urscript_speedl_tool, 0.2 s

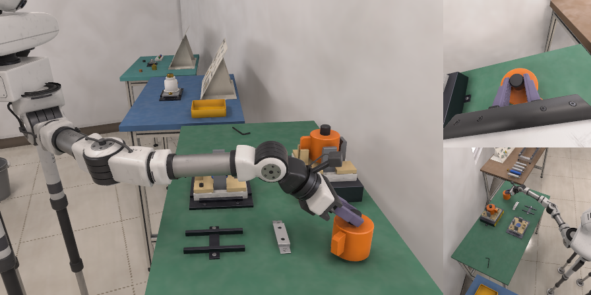R 264 460 656, 80 60 1, 1 0 -100, 27. Base. Camera 559, -1 41 91, 100 4 0

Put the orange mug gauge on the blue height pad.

speedl(in_tool([0.038, -0.097, -0.146, -0.17, 0.01, 0.15]), a=5)
rq_move(255)
set_base([0.000, 0.000, 0.00])
